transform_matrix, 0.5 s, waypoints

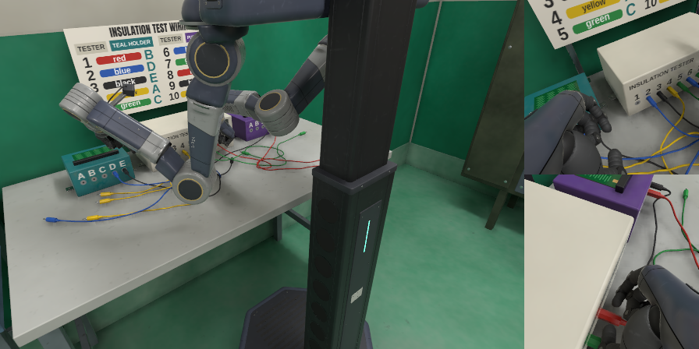R 500 24 40, 40 27 -88, 1 -96 -29, 13, tips 16 27 107, 17 66 108, 6 44 68, -10 42 59, -22 41 53. L 401 336 153, -4 -41 -91, -100 9 0, 12, tips 17 -28 107, 17 -66 108, 6 -43 74, -10 -40 66, -21 -39 60. Base. Camera -491 536 532, 70 -51 -50, -61 -79 -3
right matrix: 0.916 0.012 0.401 0.500 -0.105 -0.958 0.268 0.024 0.387 -0.288 -0.876 0.040; gripper: 0.013; thumb: 0.016 0.027 0.107; index: 0.017 0.066 0.108; middle: 0.006 0.044 0.068; ring: -0.010 0.042 0.059; little: -0.022 0.041 0.053
left matrix: -0.082 -0.996 -0.037 0.401 -0.910 0.090 -0.406 0.336 0.407 0.001 -0.913 0.153; gripper: 0.012; thumb: 0.017 -0.028 0.107; index: 0.017 -0.066 0.108; middle: 0.006 -0.043 0.074; ring: -0.010 -0.040 0.066; little: -0.021 -0.039 0.060
base: 0.000 0.000 0.000

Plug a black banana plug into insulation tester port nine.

right matrix: 0.917 0.028 0.398 0.482 -0.076 -0.967 0.244 0.015 0.391 -0.253 -0.885 0.066; gripper: 0.012; thumb: 0.017 0.028 0.106; middle: 0.006 0.044 0.073; ring: -0.010 0.040 0.065; little: -0.022 0.039 0.058
left matrix: 0.093 -0.995 0.038 0.399 -0.918 -0.100 -0.385 0.338 0.387 0.001 -0.922 0.143
